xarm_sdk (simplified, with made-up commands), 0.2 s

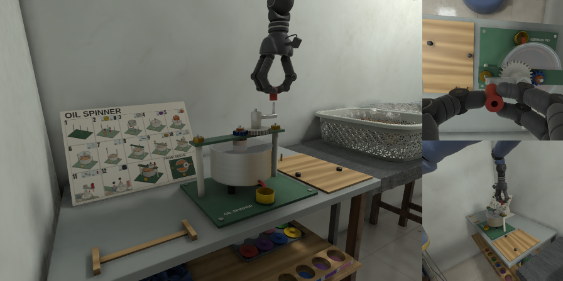R 718 -215 295, 2 6 -100, 38 92 7, 12, tips 0 -19 158, 15 15 160, -15 15 160. Base. Camera 348 505 353, 65 -72 -25, -75 -66 -4
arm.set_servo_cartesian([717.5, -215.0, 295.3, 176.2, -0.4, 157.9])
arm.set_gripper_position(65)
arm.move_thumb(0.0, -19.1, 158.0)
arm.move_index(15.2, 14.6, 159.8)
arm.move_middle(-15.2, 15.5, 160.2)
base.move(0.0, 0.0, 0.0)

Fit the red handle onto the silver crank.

arm.set_servo_cartesian([717.1, -216.9, 292.8, 175.5, 0.2, 157.9])
arm.set_gripper_position(0)
arm.move_thumb(0.0, -13.1, 155.0)
arm.move_index(15.2, 9.8, 157.8)
arm.move_middle(-15.2, 9.8, 158.0)
